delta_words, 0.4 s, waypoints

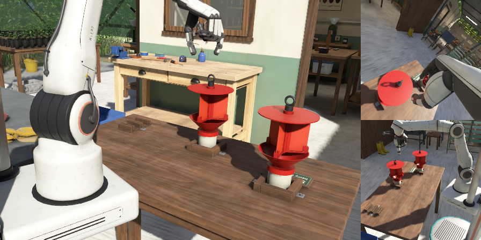R 92 131 1217, 6 100 -1, 98 -6 -18, 38, tips 21 25 177, 21 107 178, 9 62 105, -14 57 94, -30 56 85. Base. Camera 1392, 1 31 95, 100 -4 0

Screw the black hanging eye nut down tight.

done
